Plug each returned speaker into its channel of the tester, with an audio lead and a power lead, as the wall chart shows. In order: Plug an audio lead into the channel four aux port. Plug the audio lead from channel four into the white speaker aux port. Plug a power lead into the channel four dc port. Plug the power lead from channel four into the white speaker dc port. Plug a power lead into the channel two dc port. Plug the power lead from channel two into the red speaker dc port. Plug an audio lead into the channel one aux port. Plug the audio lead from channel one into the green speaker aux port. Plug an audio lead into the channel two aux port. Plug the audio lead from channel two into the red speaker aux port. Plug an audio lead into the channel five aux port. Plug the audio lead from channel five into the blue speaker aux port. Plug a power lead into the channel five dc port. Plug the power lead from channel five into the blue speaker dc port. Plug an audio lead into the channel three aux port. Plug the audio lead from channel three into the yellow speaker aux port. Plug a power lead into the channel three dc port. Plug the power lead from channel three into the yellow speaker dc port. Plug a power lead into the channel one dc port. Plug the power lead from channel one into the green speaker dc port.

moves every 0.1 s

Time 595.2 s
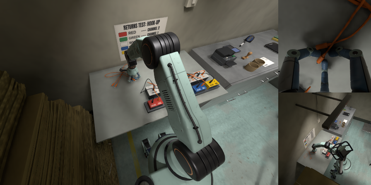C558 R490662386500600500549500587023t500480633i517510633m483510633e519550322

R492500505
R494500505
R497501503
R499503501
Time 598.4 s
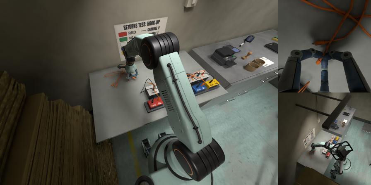C558 R487655389500600500549500587000t500488630i501501630m491505630e519550322

R500485500t500513491i483490483m516491487
R501491500t500508495i487493489m512494491
Rt500505498i491496494m508497496
R500500500t500497503i502502503m502500503
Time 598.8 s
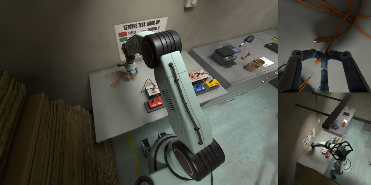C558 R487652389500600500549500587000t500489630i501500630m491504630e519548321

hold
Rt500498501m503499501
Rm505497500
Rm505497499
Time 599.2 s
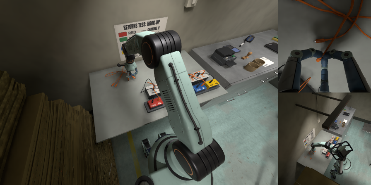C558 R487652389500600500549500587003t500486633i504502634m492504634e519548321

Rm506497499
R500497496m506497499
R498492487m507496498
R497485478499498501500t500504498i494498496m506497495
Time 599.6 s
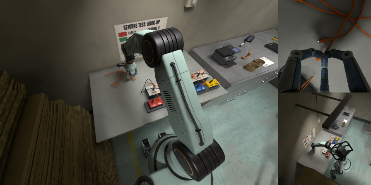C558 R486650387500600500549500587002t500486633i506501634m494503635e519545319

R496480471496495504500t500510494i486494489m513493488
R496475467494492506500t500512493i483492486m516491485
R497469464494491508500t500513491i482492483m518490483
R499463465495491510500t500513491i481492482m519490482
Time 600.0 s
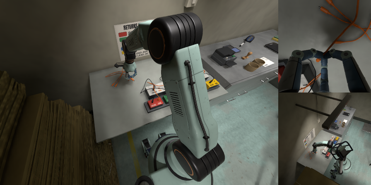C558 R485638371490599493538510592000t500489632i504500633m494502633e523534310

R501457469496491511500i480491482
R504452475498492512500t500513491i480491482m520490482
R507449483501494513500i479491481m520489481
R513449490504495514500t500513490i479491480m521489480
